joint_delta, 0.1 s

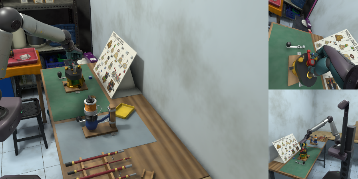R joints -17 24 39 98 1 28 -25, 366 434 144, -1 1 -100, 28 96 1, 16, tips 14 25 124, 16 67 126, 7 45 70, -10 42 62, -22 41 55. Torso joints 575. Base. Camera 639 -1053 794, 5 88 -48, 100 -5 3

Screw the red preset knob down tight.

R500500500500500500500496t487504500i513496500m500500499r500500500l500500500 B500500500
